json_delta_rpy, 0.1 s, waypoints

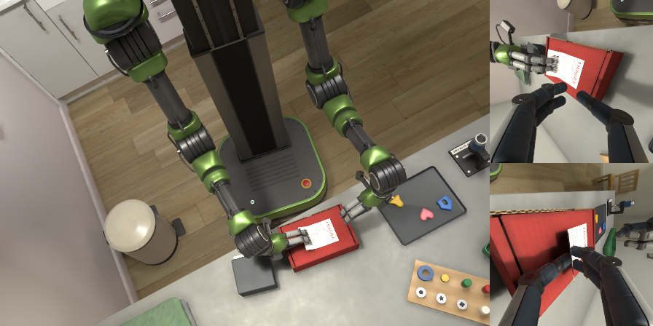R 554 25 919, -3 81 -59, -2 59 81, 0, tips 0 -6 145, 12 6 147, -12 7 146. L 547 175 974, 12 -69 -71, -13 70 -70, 14, tips 0 16 145, 12 -15 147, -12 -15 146. Base. Camera 905 1 2394, -41 -5 -91, 28 94 -17

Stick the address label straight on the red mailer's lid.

{"right": {"position": {"x": -0.8, "y": 0.2, "z": 1.0}, "rotation": {"roll": 0.3, "pitch": 0.1, "yaw": 0.0}, "thumb": {"thumb_x": 0.0, "thumb_y": 8.3, "thumb_z": -3.4}, "index": {"index_x": 0.0, "index_y": -9.1, "index_z": -3.9}, "middle": {"middle_x": 0.0, "middle_y": -9.5, "middle_z": -4.6}}, "left": {"position": {"x": -0.6, "y": -1.9, "z": 0.0}, "rotation": {"roll": 0.0, "pitch": -0.1, "yaw": 0.1}, "thumb": {"thumb_x": 0.0, "thumb_y": 0.3, "thumb_z": 0.1}, "index": {"index_x": 0.0, "index_y": -0.3, "index_z": -0.5}, "middle": {"middle_x": 0.0, "middle_y": -0.4, "middle_z": 0.1}}, "base": {"forward": -0.2, "left": -0.3, "turn_left": 0.0}}
